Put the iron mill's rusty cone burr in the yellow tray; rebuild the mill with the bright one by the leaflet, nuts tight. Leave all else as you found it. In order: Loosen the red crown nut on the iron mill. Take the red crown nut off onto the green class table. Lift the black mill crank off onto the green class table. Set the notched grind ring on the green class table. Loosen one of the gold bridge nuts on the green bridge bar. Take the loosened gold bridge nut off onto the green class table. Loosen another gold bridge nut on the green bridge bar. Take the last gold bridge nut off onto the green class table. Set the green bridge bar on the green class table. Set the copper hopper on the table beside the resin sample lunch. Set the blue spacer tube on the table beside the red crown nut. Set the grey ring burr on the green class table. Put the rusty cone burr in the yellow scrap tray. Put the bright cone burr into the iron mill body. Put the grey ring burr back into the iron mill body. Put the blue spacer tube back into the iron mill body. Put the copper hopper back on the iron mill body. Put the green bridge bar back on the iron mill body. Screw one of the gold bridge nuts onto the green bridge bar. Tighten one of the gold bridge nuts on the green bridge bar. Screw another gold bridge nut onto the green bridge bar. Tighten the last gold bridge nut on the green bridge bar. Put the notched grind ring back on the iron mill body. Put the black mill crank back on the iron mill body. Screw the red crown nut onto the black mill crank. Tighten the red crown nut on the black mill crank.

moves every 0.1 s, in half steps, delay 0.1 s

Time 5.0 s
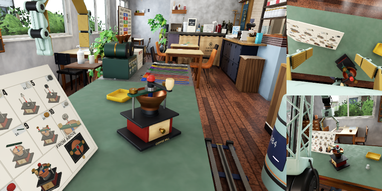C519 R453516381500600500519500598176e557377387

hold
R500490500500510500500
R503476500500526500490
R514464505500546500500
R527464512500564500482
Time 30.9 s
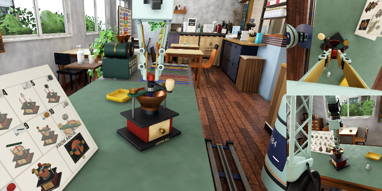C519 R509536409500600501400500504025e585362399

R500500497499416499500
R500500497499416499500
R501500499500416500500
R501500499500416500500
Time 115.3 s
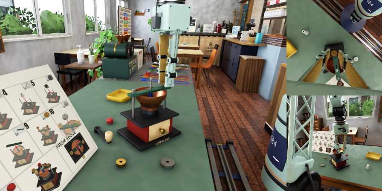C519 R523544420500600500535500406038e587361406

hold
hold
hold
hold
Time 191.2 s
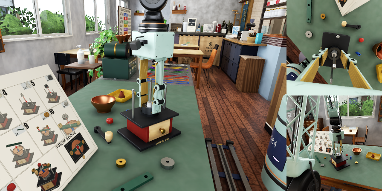C519 R509564409500600500439500580057e562374402

hold
hold
hold
hold
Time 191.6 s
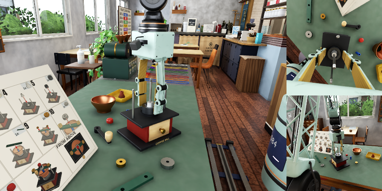C519 R509564409500600500439500580076e562374402

R500492500
R500478500
R500452500
R500424500
R500404500
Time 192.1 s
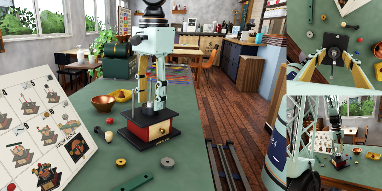C519 R509559409500600500439500580076e567371402

R499396501
R492406514500500497493
R478420532
R463454553499500499482
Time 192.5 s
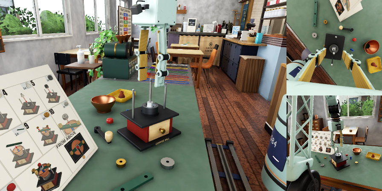C519 R508537410499600500439499580076e584362400

R449488573
R443514586501500499488
R440526589
R445542583503500500490
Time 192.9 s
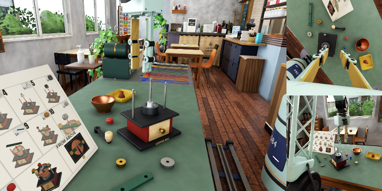C519 R499532424500600499439501580049e581364407

R451564575
R463586553
R479598530
R490602513
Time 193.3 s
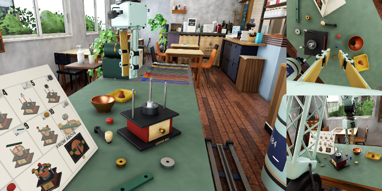C519 R488544439502600498439503580040e565374417

R497596503
R503576500
R500554500
R500532500
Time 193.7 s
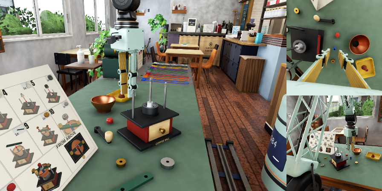C519 R487564441501600499439501580040e552384421

hold
hold
hold
R500512500
